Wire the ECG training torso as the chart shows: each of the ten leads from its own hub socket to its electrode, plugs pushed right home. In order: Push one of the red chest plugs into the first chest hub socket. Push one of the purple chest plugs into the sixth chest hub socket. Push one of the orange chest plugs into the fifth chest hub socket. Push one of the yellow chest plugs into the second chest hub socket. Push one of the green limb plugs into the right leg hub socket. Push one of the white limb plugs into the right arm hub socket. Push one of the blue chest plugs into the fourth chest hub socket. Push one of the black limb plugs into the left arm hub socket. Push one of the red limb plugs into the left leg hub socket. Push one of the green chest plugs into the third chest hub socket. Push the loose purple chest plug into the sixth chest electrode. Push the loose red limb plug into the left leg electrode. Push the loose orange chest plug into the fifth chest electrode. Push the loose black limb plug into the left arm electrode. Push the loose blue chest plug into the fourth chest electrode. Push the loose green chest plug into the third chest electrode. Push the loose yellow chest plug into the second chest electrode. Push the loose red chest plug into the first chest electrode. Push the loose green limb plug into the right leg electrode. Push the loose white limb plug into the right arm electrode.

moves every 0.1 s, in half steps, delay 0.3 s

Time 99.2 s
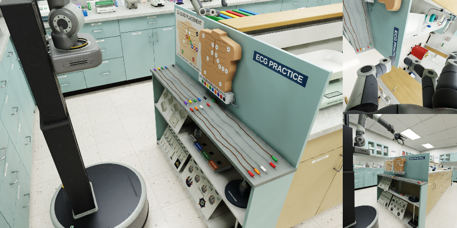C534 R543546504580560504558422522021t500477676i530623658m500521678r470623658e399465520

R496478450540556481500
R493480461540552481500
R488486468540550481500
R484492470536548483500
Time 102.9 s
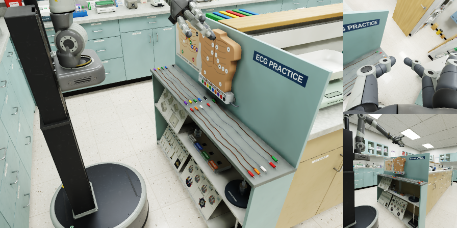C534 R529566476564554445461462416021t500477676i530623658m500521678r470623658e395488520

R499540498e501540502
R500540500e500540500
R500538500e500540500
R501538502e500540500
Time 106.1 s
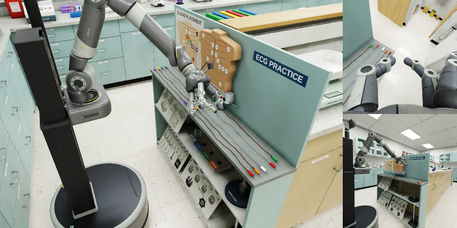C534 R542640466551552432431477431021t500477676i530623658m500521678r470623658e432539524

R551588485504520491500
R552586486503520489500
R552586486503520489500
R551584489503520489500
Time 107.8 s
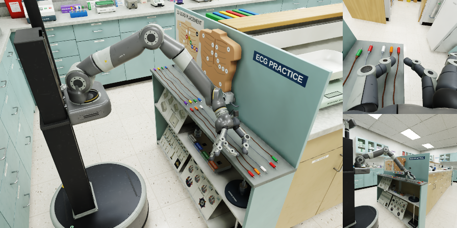C534 R568686454532550419408495460015t500479675i530622659m500517677r470622659e476583526

R521528453t500498501i500503497
R512528476500498500500
R503528492i500504497
R489518497500506500500
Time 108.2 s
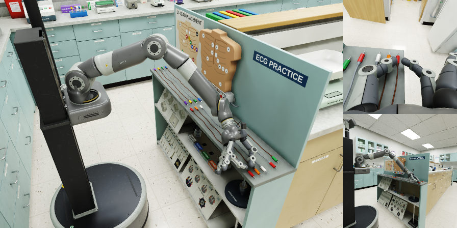C534 R574692441532550420409495460013t500480675i530622659m500517678r470623659e480592518

R481504494501512497500i500502498
R481504494503508489500
R488506495508504480500
R492506497511500474500
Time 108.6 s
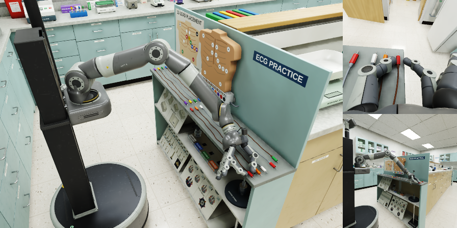C534 R572695439530550419407496463016t500479676i530625657m500518678r470624658e481595517

R492506497513500468500
R492506497514500466500e497490520
R492506497512500467500
R492506497512500471500
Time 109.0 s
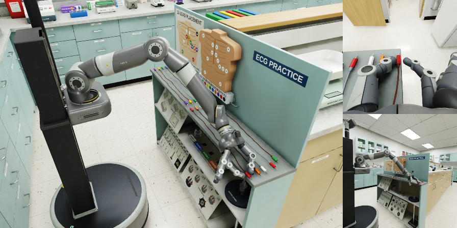C534 R570697438540549423408521465017t500479676i530625657m500519678r470624658e480593522

R495504498509500475500
R496500497505500484500
hold
hold
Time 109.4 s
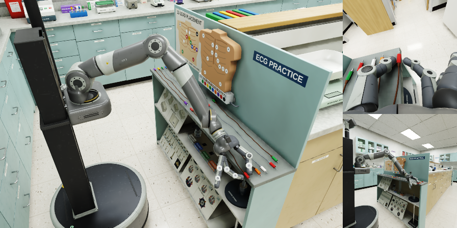C534 R569698438550546426414541468017t500479676i530625657m500519678r470624658e480592524

hold
R500500500
R500500500500504500500t500505500m500495500
R503500501498510501500
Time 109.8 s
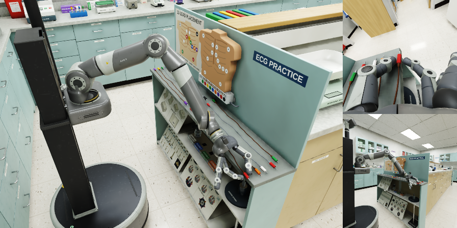C534 R569698438551545427416543468017t500479676i530625657m500519678r470624658e480592524

R504502503499510503500t500505500m500495500
R502502504t500505500m500499500
Rt500510496i500497503m500484493r500499500
Rt500519490i500493506m500469483r500496503
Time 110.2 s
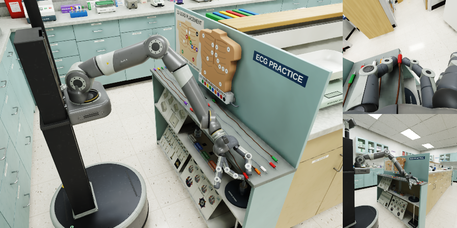C534 R569698438546546424414542472010t500482676i530625657m500515679r470624658e480593525

Rt500527485i500493506m500458473r500493506
Ri500492506m500459475r500493505
Ri500492506r500494504
Rt500523488i500492506m500462478r500495504
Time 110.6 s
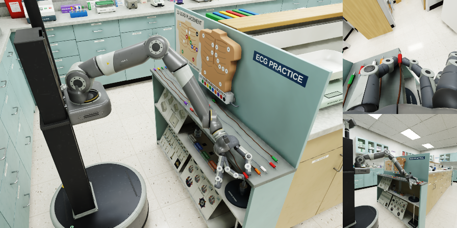C534 R569698438546546424413542473005t500485675i530619662m500513677r470616664e480593525

Rt500518492i500492505m500469484r500492505
Rt500513494i500492505m500477489r500492505
Rt500511496i500492505m500480492
Rt500506498i500499501m500489496r500500501
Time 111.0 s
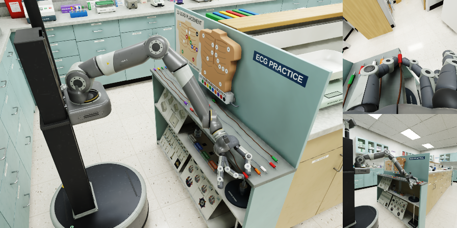C534 R569698438546546424413542473005t500485675i530610669m500513677r470609669e480593525

Rt500501500i500504497m500499500r500505497
Rt500499500m500501500
Rt500498499m500502499r500503498
Rt500497499i500502499m500502499
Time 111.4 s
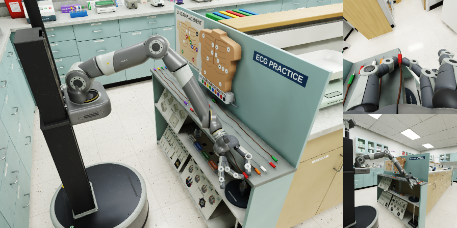C534 R569698438546546424413542473007t500484675i530606671m500515678r470606672e480593525

hold
hold
Rt500499500i500505496m500501500r500506496
Rt500498501i500510493m500502500r500511492
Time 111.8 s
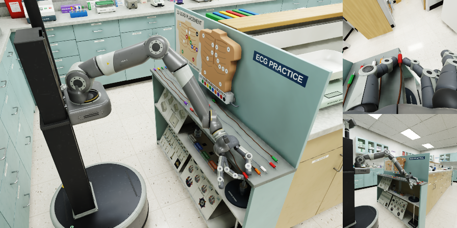C534 R569698438546546424413542473013t500481675i530610668m500517678r470608670e480593525

R498498501i500512491r500511492
Rt500498501i500509493r500508493
R498498501i500504496r500506495
Ri500504496
